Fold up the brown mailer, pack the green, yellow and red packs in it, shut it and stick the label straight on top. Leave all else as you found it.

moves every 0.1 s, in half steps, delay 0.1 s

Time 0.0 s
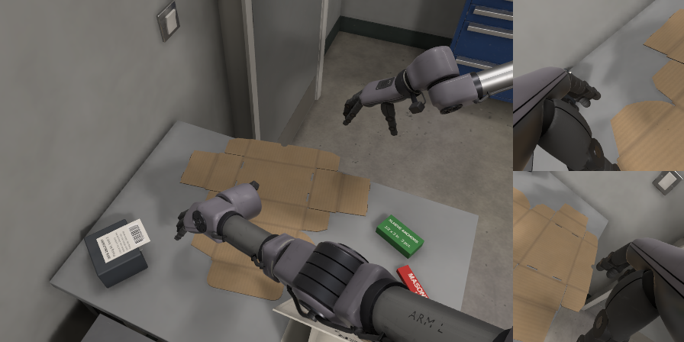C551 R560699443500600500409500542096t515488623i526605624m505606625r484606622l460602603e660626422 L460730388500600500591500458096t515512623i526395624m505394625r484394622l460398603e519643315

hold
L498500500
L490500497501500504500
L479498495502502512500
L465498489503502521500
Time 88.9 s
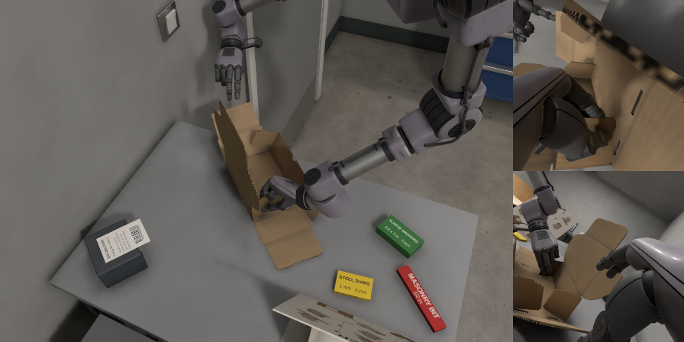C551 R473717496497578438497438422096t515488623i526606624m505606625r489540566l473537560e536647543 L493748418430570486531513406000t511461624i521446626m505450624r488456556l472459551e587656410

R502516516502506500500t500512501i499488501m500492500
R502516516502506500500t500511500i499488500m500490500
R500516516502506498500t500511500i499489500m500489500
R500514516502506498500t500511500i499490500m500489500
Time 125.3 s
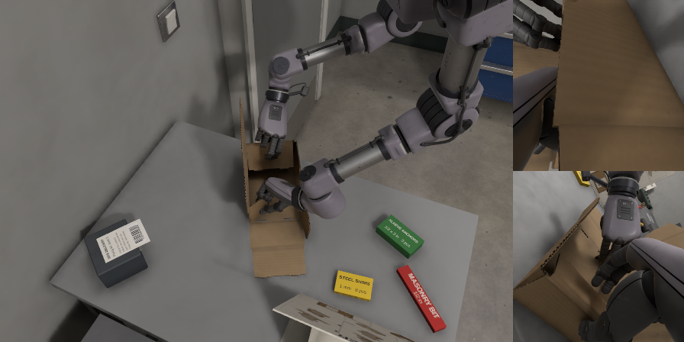C551 R497735458469595491506492400045t515516624i523576625m505576625r489540566l473537559e578653491 L492748416434574487532512406000t511462624i521448626m505451624r488456555l472459551e586656410

hold
R502502502498502498500i500501500m500501500
R504506503496500485500t500498500i500504500m500504500
R503508505492500472500t500496500i500505500m500505500
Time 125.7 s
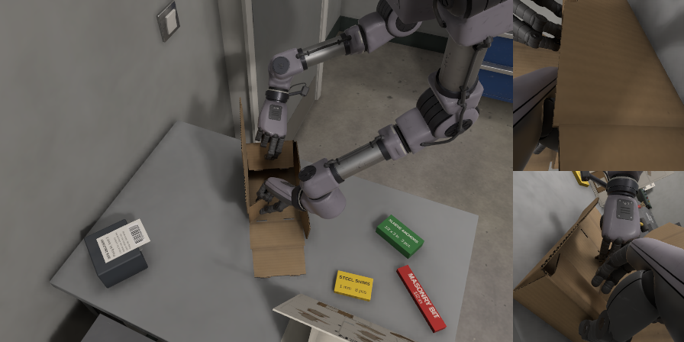C551 R497735458470595491505492400045t515517624i523577625m505576625r489540566l473537559e578653491 L492748416434574486532512406000t511462624i521448626m505451624r488456555l472459551e586656410

R503508507489500464500t501496500
R505510509488500462500t501496500
R505510507489500464500t500498500
R503510507489498464500
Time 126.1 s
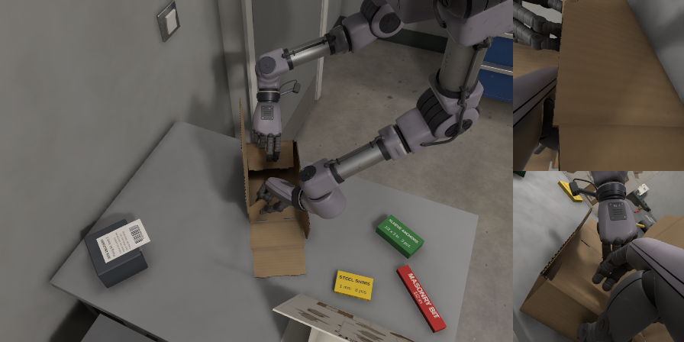C551 R498737458495598483502483401054t515512624i524581625m505581625r489540566l473537559e570656496 L492748416434574487532512406000t511462624i521448626m505451624r488456555l472459551e586656410

R503510507489498464500
R503510509489500464500
R505512507489500464500
R507510507489502466500t500499500i500502500m500502500
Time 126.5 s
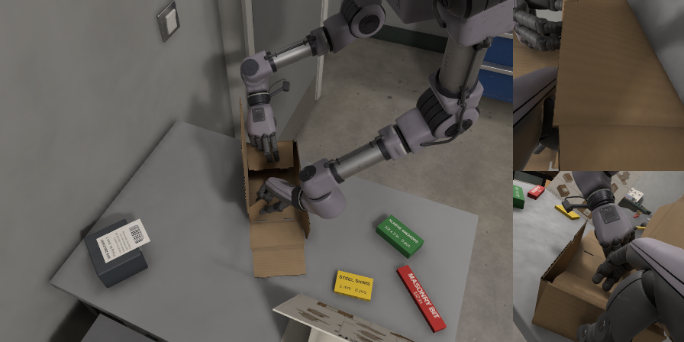C551 R500739458520595476497476403054t515512624i524581625m505581625r489540566l473537559e558659501 L492748416434574486532512406000t511462624i521448626m505451624r488456555l472459551e586656410

R515508510494510475500t500495500i500505500m500506500
R524508512498520484500i500505500
R534508513502526488500
R541510512504528488500
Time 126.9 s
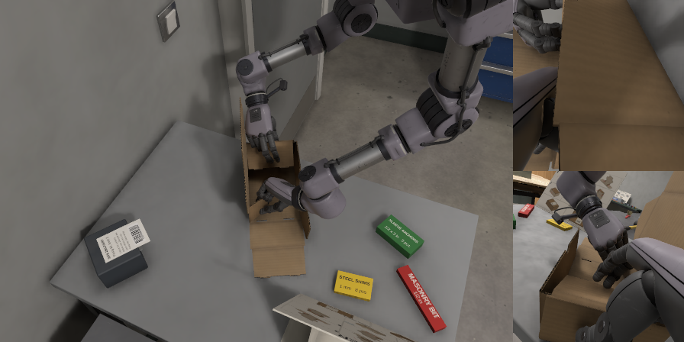C551 R502738458530590469485473405063t515508624i524586625m505586625r488542564l473537559e554659504 L492748416434574486532512406000t511462624i521448626m505451624r488456555l472459551e586656410

R541510512503528490500
R541508510502528490500t500498500i500502500m500501500r500498503
R541510508498528490500
R538514506495530491500m500500501r500498504
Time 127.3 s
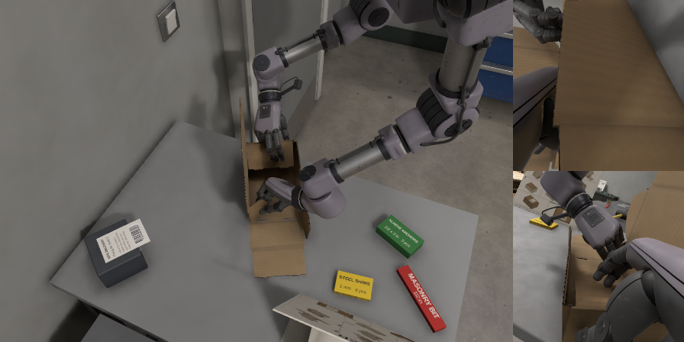C551 R507737459529589465466475409066t515507624i524587625m505588625r489541564l473537559e565657507 L492748416434574486532512406000t511462624i521448626m505451624r488456555l472459551e586656410

R538516506495532491500r500498504
R540518504495532491500t500502500i500497500m500498500r500498503
R538522502495526493500t500501500i500499500m500499500r500499501
R533524499495520493500t501515499i499492500m500493499r500499499l500500499
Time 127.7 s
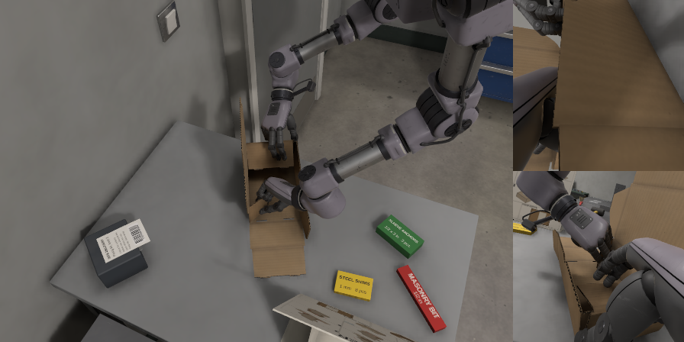C551 R510737458522587456447473420066t515506624i524587625m505588625r489541566l473537559e574654509 L491748416434574486533512406000t511462624i521448626m505451624r488456555l472459551e586656410

R531526497495518493500t502530495i499485499m500485497r500500498l500500498
R529526494493518493500t503540492i498480498m500481496r500501498l500500497
Rt502528495i499489499m500489498r500501498
Ri499491499m500490499r500501498l500500498
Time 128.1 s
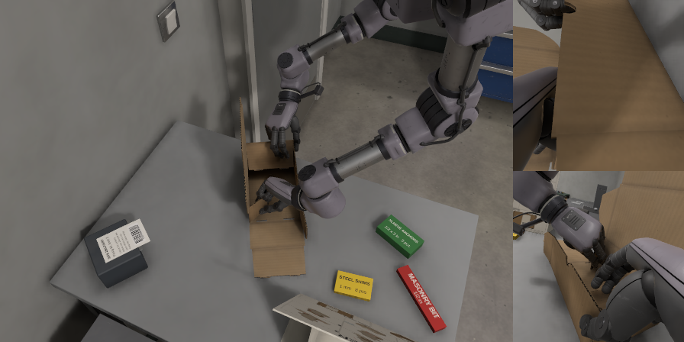C551 R512738457516586451438470428031t517525623i523570624m505573623r488544562l473537557e578653509 L491748416434574486533512406000t511462624i521447626m505451624r488456555l472459551e586656410

R521524497t499509498i500498500m500496501r500500498l500500498
Rt499504499i500501500m500499501l500500498
Rt498500500i500504501m500502501r500499499l500501498
Rt499500500
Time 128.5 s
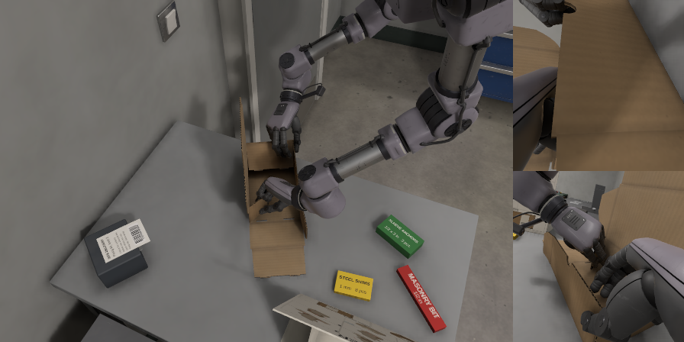C551 R512738457515586451438470428027t517526623i522567624m505569624r488547561l473537554e579652509 L491748416434574486533512406000t511462624i521448626m505451624r488456555l472459551e586656410

R518524503499492492500t500501500i500499500m500499500r500500501l500500501
R515526506501482492500t500501500i500497499
R513526508501478492500i500498499m500499499
R511528508501478492500t499499500
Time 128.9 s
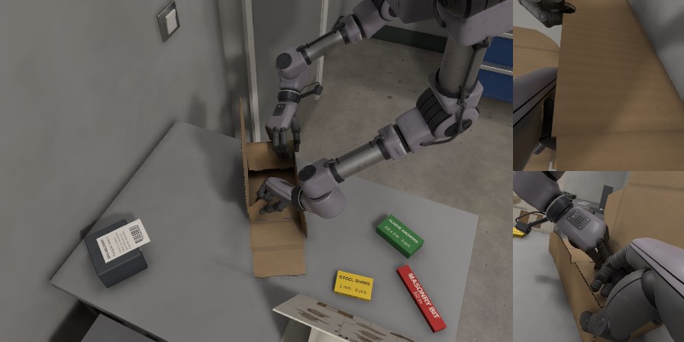C551 R512738457519586453443471423028t518526623i522567624m505571624r488546560l473538555e577653509 L491748416434574486533512406000t511462624i521448626m505451624r488456555l472459551e586656410

R507528509502476490500t499498500i500501500m500501499
R504530511503476490500t499496500i500503500m500503500
R504530513502474490500t498491500i501509501m500508501r500500502l500500501
R504530513500474490500t496485500i501513501m500513501r500497505l500500502
